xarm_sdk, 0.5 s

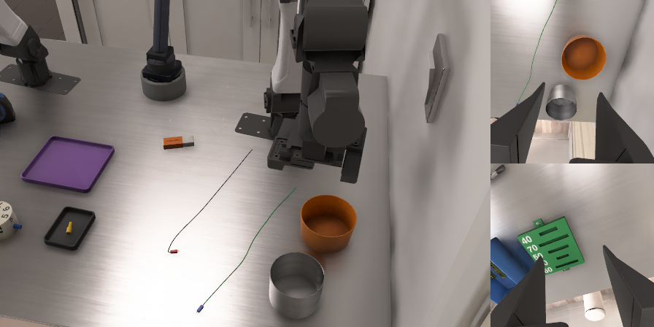R 397 -296 127, 4 0 -100, 5 100 0, 75. L 305 412 168, 2 3 -100, -3 100 3, 67. Camera 871 476 701, -69 -22 -69, -31 95 0
right.set_servo_cartesian([396.8, -296.5, 127.3, 179.9, 2.3, 176.8])
right.set_gripper_position(850)
left.set_servo_cartesian([305.1, 411.8, 167.9, 178.3, 1.5, -178.3])
left.set_gripper_position(759)

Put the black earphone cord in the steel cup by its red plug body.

left.set_servo_cartesian([340.0, 349.9, 143.2, 179.5, 2.4, -152.3])
left.set_gripper_position(554)
